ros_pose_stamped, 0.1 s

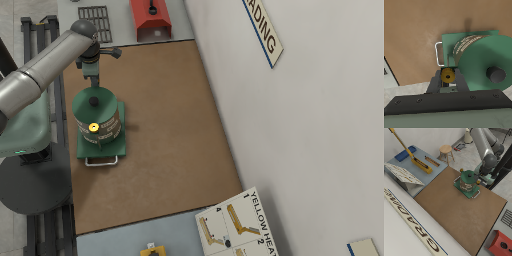R -8 418 212, 0 0 -100, 100 -10 0, 29. Base. Camera 684 480 1149, -42 22 -88, 23 96 13
pose: {position: {x: -0.0083, y: 0.4182, z: 0.2118}, orientation: {x: -0.740, y: -0.673, z: 0.002, w: 0.000}}
gripper: {position: 0.0286}
base: {forward: 0.0000, left: 0.0000, turn_left: 0.000}

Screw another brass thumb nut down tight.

pose: {position: {x: -0.0083, y: 0.4181, z: 0.2120}, orientation: {x: -0.870, y: -0.493, z: 0.002, w: 0.001}}
gripper: {position: 0.0009}
base: {forward: -0.0001, left: 0.0000, turn_left: 0.000}
